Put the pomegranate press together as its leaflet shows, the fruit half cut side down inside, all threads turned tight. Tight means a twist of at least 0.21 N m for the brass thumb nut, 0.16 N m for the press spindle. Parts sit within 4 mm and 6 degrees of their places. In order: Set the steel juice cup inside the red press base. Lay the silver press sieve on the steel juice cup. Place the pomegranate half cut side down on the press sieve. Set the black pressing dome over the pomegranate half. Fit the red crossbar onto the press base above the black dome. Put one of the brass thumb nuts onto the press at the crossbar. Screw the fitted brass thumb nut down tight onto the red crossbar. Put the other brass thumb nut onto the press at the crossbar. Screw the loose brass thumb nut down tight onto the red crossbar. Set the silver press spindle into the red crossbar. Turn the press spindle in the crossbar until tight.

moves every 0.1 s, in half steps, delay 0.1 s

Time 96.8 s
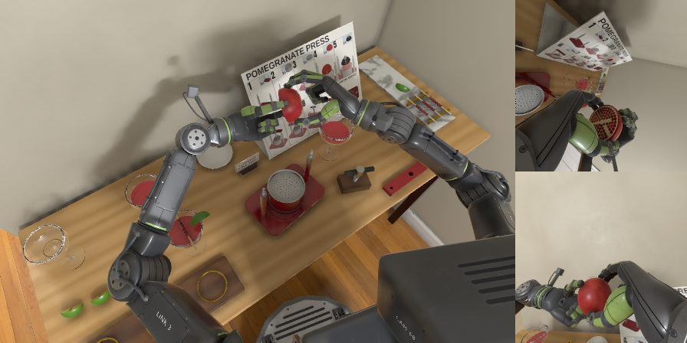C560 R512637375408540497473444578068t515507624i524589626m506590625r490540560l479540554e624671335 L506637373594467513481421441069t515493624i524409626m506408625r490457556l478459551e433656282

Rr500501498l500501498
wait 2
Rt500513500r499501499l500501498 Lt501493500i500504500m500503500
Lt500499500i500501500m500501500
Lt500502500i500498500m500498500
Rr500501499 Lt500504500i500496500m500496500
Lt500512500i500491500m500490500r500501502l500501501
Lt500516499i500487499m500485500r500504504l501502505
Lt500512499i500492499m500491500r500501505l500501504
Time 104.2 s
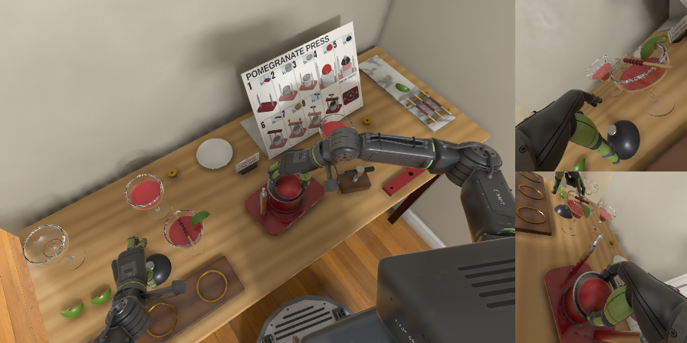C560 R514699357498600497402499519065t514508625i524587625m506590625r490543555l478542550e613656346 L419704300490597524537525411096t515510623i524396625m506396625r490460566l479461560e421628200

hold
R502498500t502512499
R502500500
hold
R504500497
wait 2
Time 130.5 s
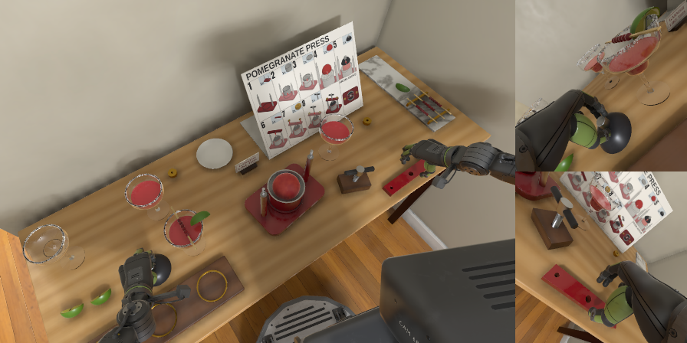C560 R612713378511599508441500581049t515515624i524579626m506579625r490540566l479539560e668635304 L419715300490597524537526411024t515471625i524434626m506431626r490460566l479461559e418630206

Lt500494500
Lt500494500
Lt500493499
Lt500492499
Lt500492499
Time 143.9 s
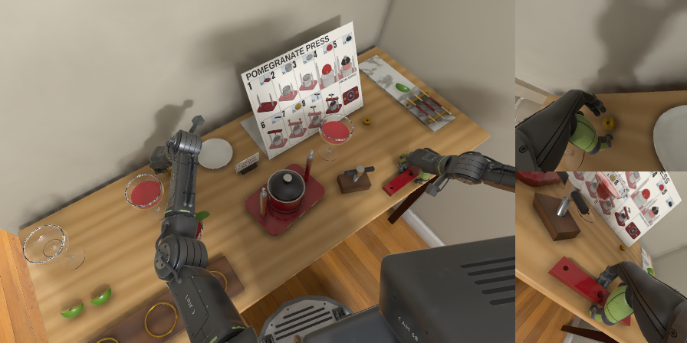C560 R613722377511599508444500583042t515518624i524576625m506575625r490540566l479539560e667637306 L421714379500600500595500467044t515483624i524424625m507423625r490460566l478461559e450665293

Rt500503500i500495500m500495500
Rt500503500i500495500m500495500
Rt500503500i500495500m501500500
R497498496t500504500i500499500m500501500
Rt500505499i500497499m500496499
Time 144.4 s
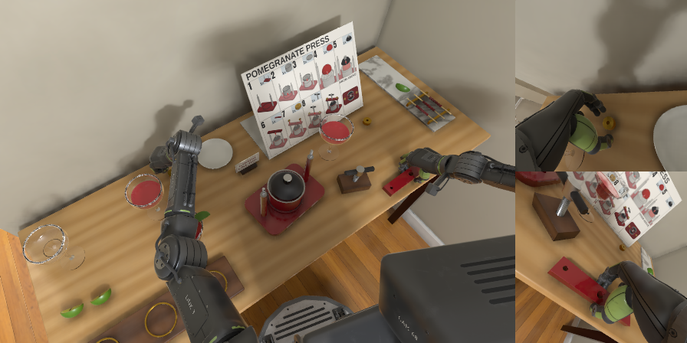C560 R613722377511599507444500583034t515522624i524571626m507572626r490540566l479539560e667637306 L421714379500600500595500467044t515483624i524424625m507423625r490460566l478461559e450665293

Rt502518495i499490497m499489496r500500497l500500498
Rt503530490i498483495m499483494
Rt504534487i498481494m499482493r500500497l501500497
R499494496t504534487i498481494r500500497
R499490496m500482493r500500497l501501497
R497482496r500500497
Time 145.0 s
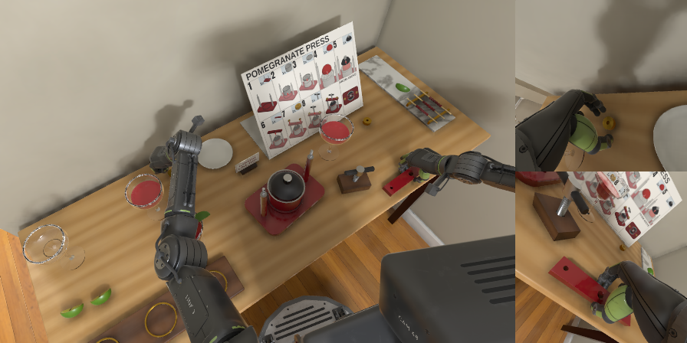C560 R613722377511599507444500583030t515525624i524570625m506570625r490540563l479539557e667637306 L421714379500600500595500467044t515483624i524424625m507423625r490460566l478461559e450665293

R493470495r500500497l500500498 L499498496
R486454484l500500498
R476442471r500501497l500500498
R464428457502498500500
R456422446502496500500l500501498
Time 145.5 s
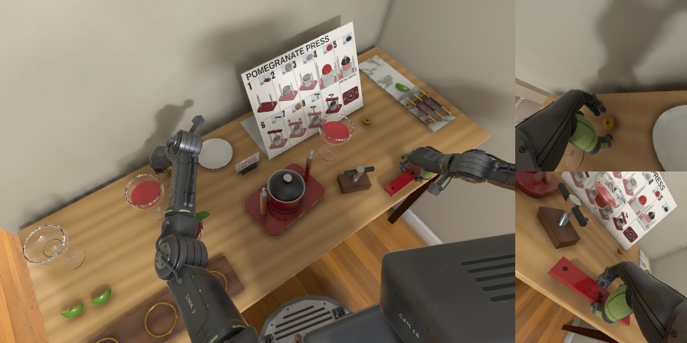C560 R610715373511599507444500583030t515525624i524569625m507570625r490540559l479540553e668634303 L421714379500600500595500467044t515483624i524424625m507423625r490460566l478461559e449665293

R449426441500496500500r499501498
R445430441
R438434446498496500500
R431436453
R420442463500496500500
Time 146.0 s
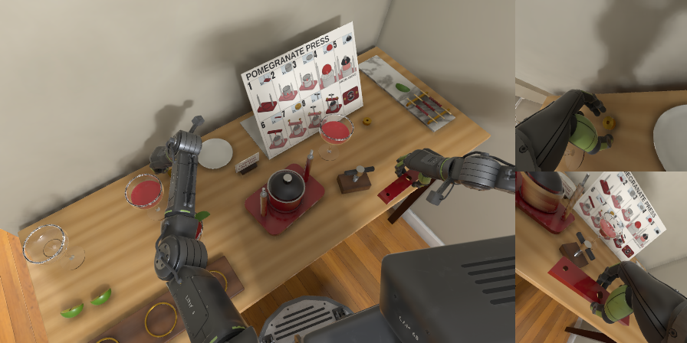C560 R596697359511599508442500581030t515524624i524569625m507569625r490542556l478541551e670630300 L421714379500600500595500467044t515483624i524424625m507423625r490460566l478461559e450665293

R413446472
R408450477500496500500
R406450479e429542601
R406450479498496500500
R406450479
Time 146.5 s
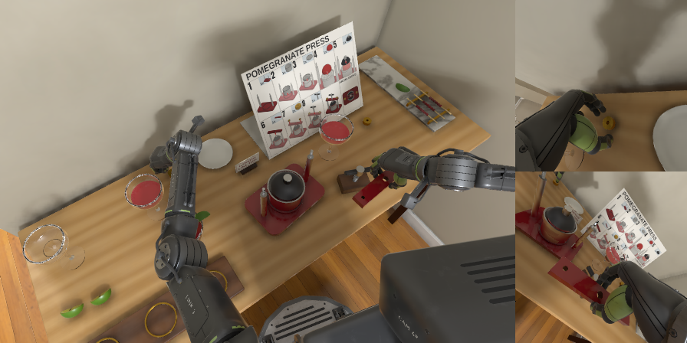C560 R573684352511599509439500579030t515524624i524569625m507569625r490542556l478541551e658641320 L421714379500600500595500467044t515483624i524424625m507423625r490460566l478461559e450665293

R406450477500498500500
R406452479500496500500
R404454481
R405456485500496500500
R406464495
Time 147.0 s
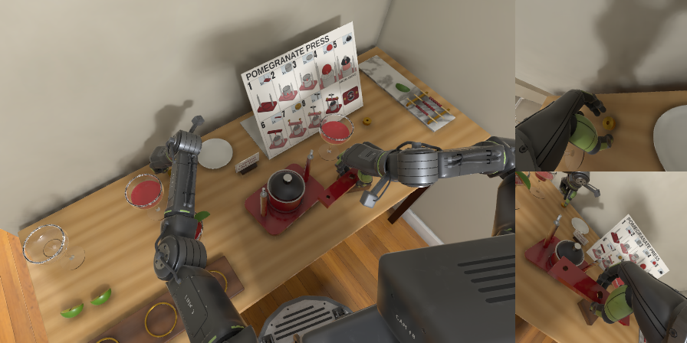C560 R548673348511599508437500578030t515524624i524569625m507569625r490542556l478541551e629645343 L421714379500600500595500467044t515483624i524424625m507423625r490460566l478461559e449666293

R406474507500496500500
R406484521500496500500
R407490529
R415496530500498502500
R425500529502496502500e444492504
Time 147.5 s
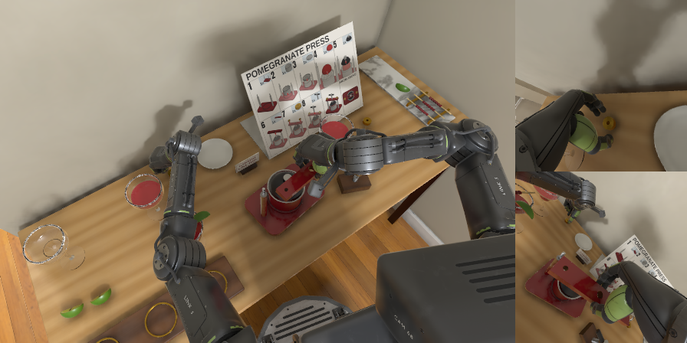C560 R522668352511599508435501576030t515524624i524569625m507569625r490542556l478541551e602642351 L421714379500600500595500467044t515483624i524424625m507423625r490460566l478461559e449666292

R445504524
R464506515
R485504506
R498500500
R502498500
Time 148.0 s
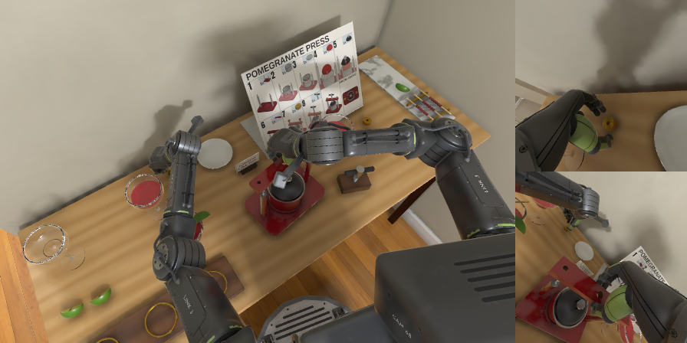C560 R508671358511599509434501575030t515524624i524569625m507569625r490542556l478541551e591642351 L421714379500600500595500467044t515483624i524424625m507423625r490460566l478461559e449666292

hold
hold
hold
hold
hold
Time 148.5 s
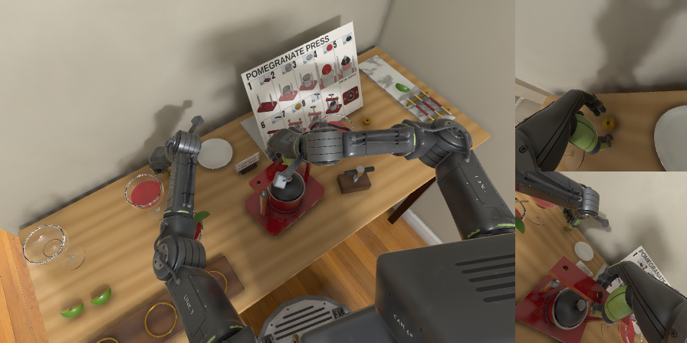C560 R508672358511599509434500575030t515524624i524569625m507569625r490542556l478541551e591643351 L421714379500600500595500467044t515483624i524424625m507423625r490460566l478461559e449666292

R506492497
hold
hold
hold
R504492497
R508492497502500498500
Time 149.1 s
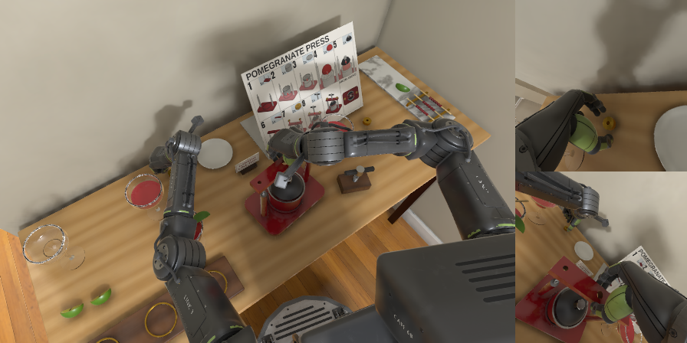C560 R508672358511599509434500575030t515524624i524569625m507569625r490542556l478541551e592643351 L421714379500600500595500467044t515483624i524424625m507423625r490460566l478461559e449666292

R509494495t504535486i497482495r500501500l500501500
R511494494504502497500
R511496494506502497500
R511494494506502497500
R509494495503502495500
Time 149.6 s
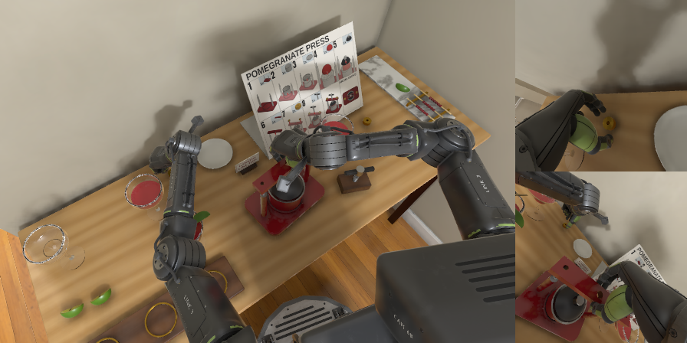C560 R511672358513598512434499576030t516525624i524570625m507569625r490543556l478542551e592642351 L421714379500600500595500467044t515483624i524424625m507423625r490460566l478461559e449666292

R508494497
R504496497
R504498497
R501500496
R502502498
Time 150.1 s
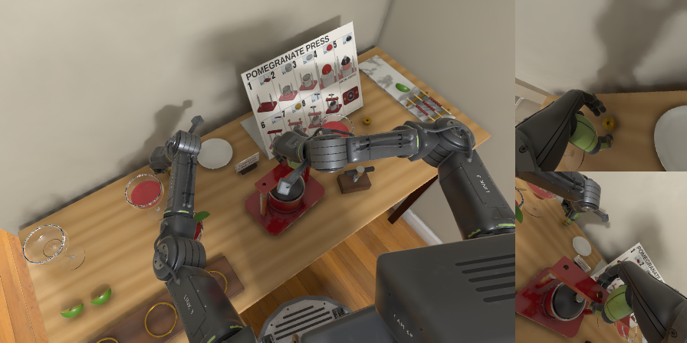C560 R512673358515598513435500576030t516525624i524570625m507569625r490543556l478542551e592642351 L421714379500600500595500467044t515483624i524424625m507423625r490460566l478461559e449666292

R502502498
R502504498
R501502496
R502500498
hold
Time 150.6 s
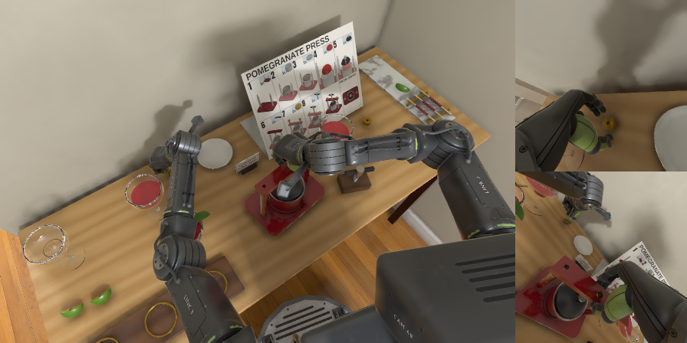C560 R512675357515598513435500576030t516525624i524570625m507569625r490543556l478542551e593644351 L421714379500600500595500467044t515483624i524424625m507423625r490460566l478461559e449666292

hold
R502494498
Rt502535486m498483493
hold
R502490498
R502486498
R502480498
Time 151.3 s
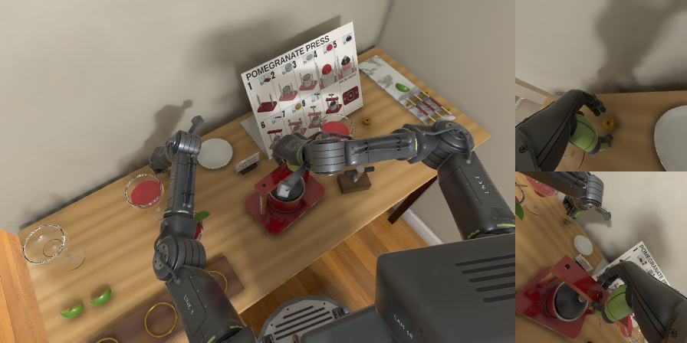C560 R512675358515598513435500576030t516525624i523570625m505569625r490543556l478542551e593644351 L421714379500600500595500467044t515483624i524424625m507423625r490460566l478461559e449666292

R502478498
R498478502500500502500
R495480509501498504500
R493484511501496506500
R493488511
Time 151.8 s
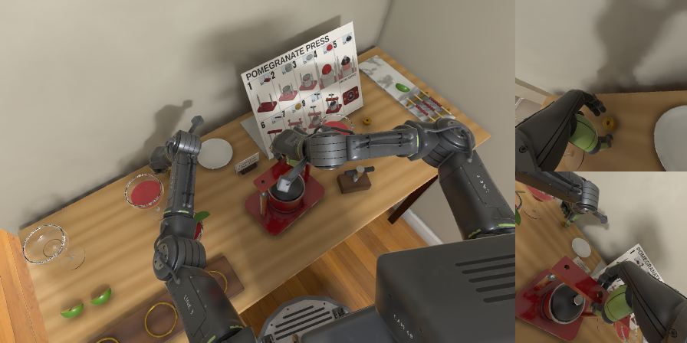C560 R511672359513598513434499575030t516525624i523570625m505569625r490543556l478542551e593642351 L421714379500600500595500467044t515483624i524424625m507423625r490460566l478461559e449666292

R497490507499498504500
R498490502t501534486
hold
hold
hold
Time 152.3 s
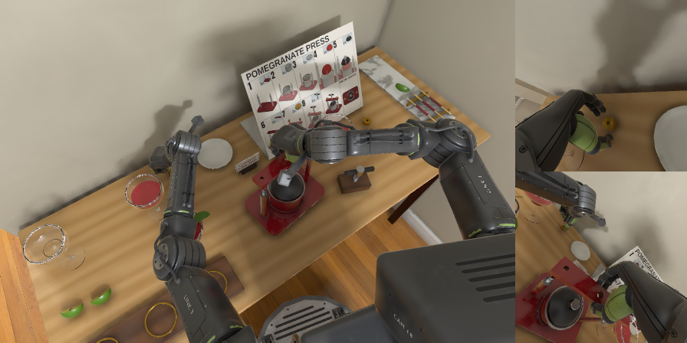C560 R510671361510599512433498574030t514525624i523569625m505570625r490543556l478542551e593643351 L421714379500600500595500467044t515483624i524424625m507423625r490460566l478461559e449666292

R503494495
R503496492502500498500
R505496489
R504496487500500498500
R507496489500500498500
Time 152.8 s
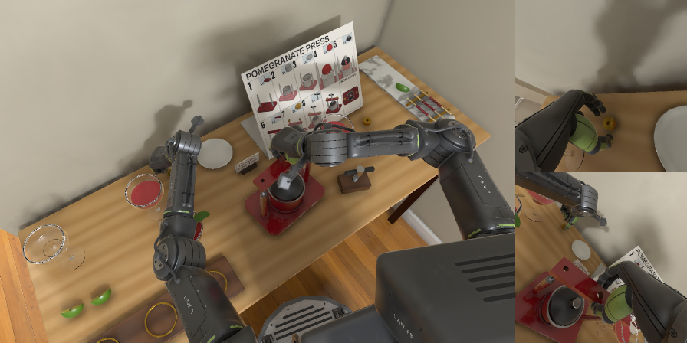C560 R510672360512598513433498574030t514525624i523569625m505570625r490543556l478542551e593643351 L421714379500600500595500467044t515483624i524424625m507423625r490460566l478461559e449666292

R506496487500498498500
R505496489
R503496492500500498500
R503496493
R503496495
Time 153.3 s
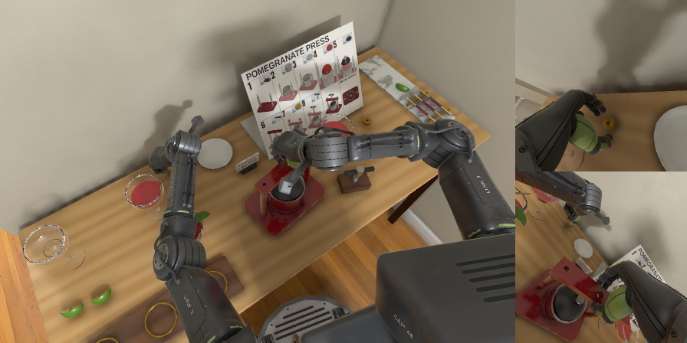C560 R511672358513598512433500574030t514525624i523569625m505570625r490543556l478542551e593643351 L421714379500600500595500467044t515483624i524424625m507423625r490460566l478461559e449666292

R502500498
R502502498
R502504498
R502504498
R502502498
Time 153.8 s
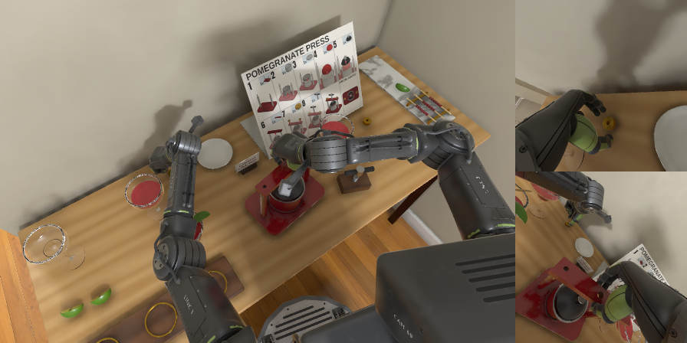C560 R511675357513598512433500574030t514525624i523569625m505570625r490543556l478542551e593644351 L421714379500600500595500467044t515483624i524424625m507423625r490460566l478461559e449666292

R502500498
hold
hold
R502494498
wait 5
R502488498
R502484498
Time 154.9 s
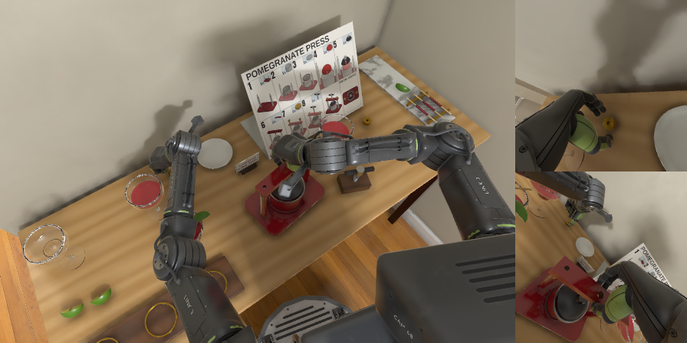C560 R511676358513598512433500574030t514525624i523569625m505570625r490543556l478542551e593645351 L421714379500600500595500467044t515483624i524424625m507423625r490460566l478461559e449666292

R502478498
R500478498
R497480505502500502500
R493484511503500504500
R492486511501500506500
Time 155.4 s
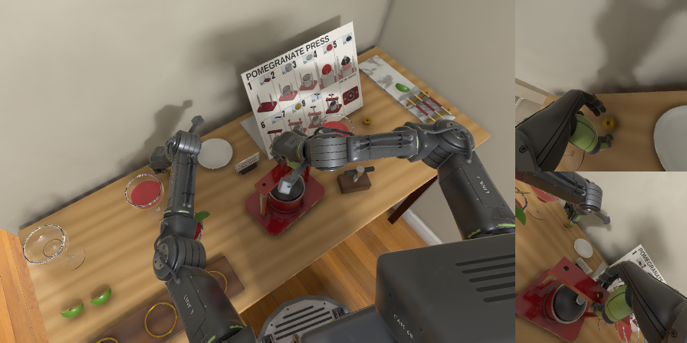C560 R511673358513598513433499574030t514525624i523569625m505570625r490543556l478542551e593643351 L421714379500600500595500467044t515483624i524424625m507423625r490460566l478461559e449666292

R493488509
hold
hold
hold
hold
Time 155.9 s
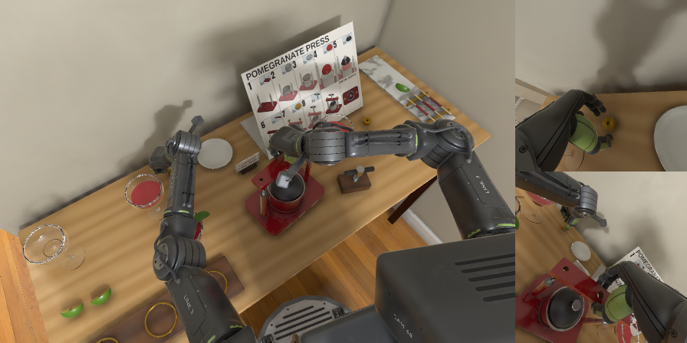C560 R509672361511599513433497574030t514525624i523569625m505570625r490543556l478542551e593643351 L421714379500600500595500467044t515483624i524424625m507423625r490460566l478461559e449666292

R503494493500502498500
R505494491500504498500
R507494489499504496500
R507494489499504496500
R507494489
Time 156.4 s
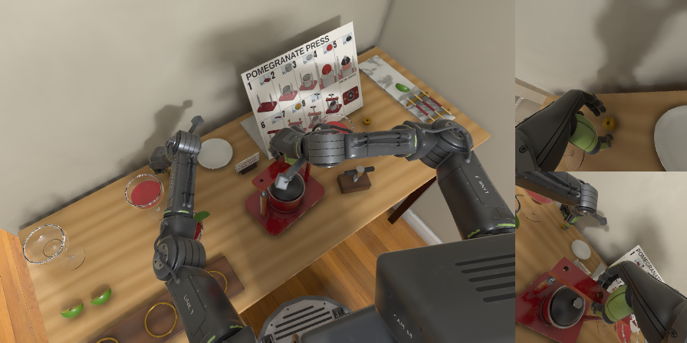C560 R510672359513598512434499576030t514525624i523569625m505570625r490543556l478542551e592643351 L421714379500600500595500467044t515483624i524424625m507423625r490460566l478461559e449666292

R505496493500502498500
R504498497
R502500498
R502502498
R502504498
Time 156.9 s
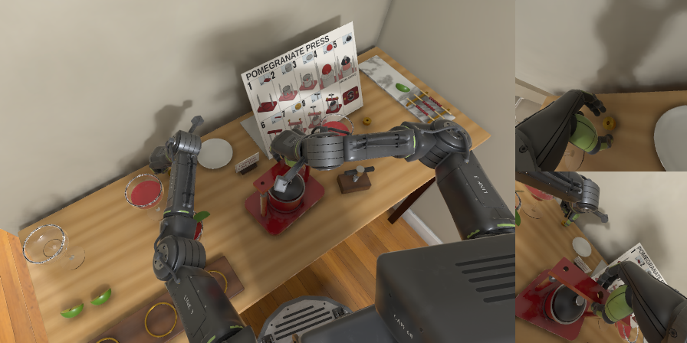C560 R510673358514598512436500577030t514525624i523569625m505570625r490543556l478542551e591643351 L421714379500600500595500467044t515483624i524424625m507423625r490460566l478461559e449666292

R502504498
R501502496
R502500498
R502498498
hold
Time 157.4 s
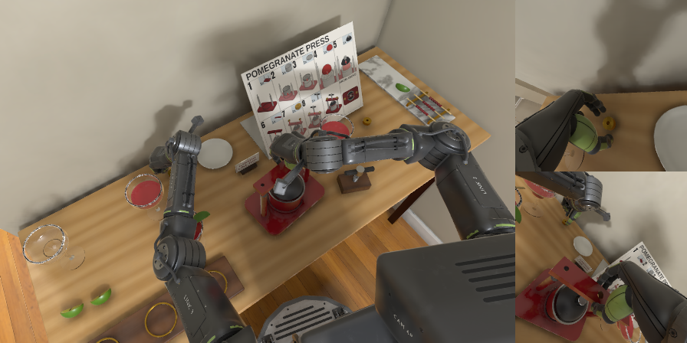C560 R510675358514598512436500577030t514525624i523569625m505570625r490543556l478542551e591645351 L421714379500600500595500467044t515483624i524424625m507423625r490460566l478461559e449666292

hold
hold
R502488498
R502484498
R502480498
R500480498t504534486i498481494
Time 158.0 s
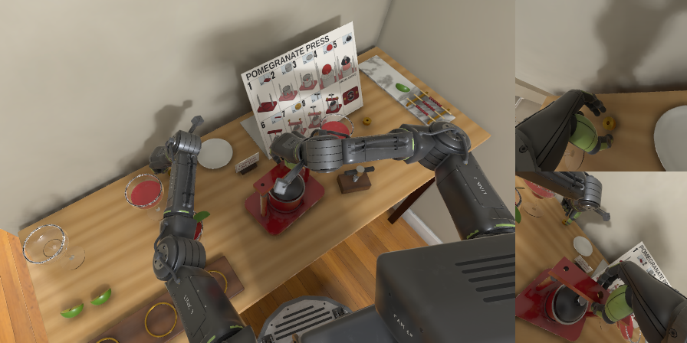C560 R510675358514598512436500577030t514525624i523569625m505570625r490543556l478542551e591645351 L421714379500600500595500467044t515483624i524424625m507423625r490460566l478461559e449666292

R499480504502498502500
R495482509503496506500
R495484511501496506500
R497488508501496504500
hold
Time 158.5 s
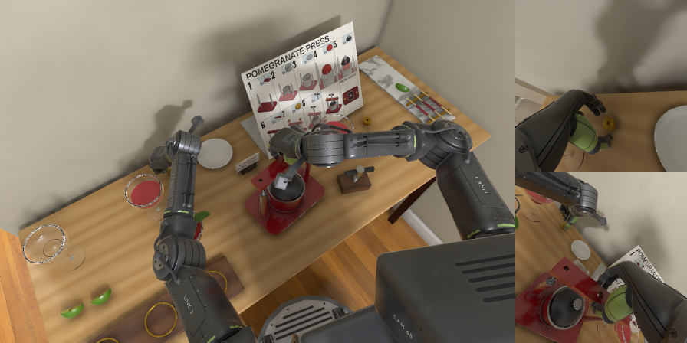C560 R509672360512599513434498575030t514525624i523569625m505570625r490543556l478542551e592644351 L421714379500600500595500467044t515483624i524424625m507423625r490460566l478461559e449666292

R502492500
hold
hold
hold
R503494493
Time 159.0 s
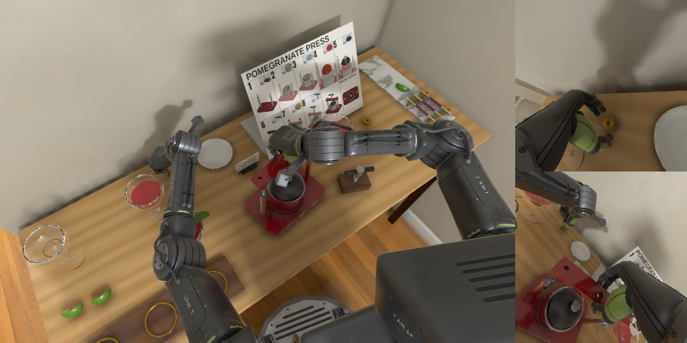C560 R509672361511599513433497574030t514525624i523569625m505570625r490543556l478542551e592644351 L421714379500600500595500467044t515483624i524424625m507423625r490460566l478461559e449666292

R505494491
R507494489
R507494489
R507496489500502498500
R507496489
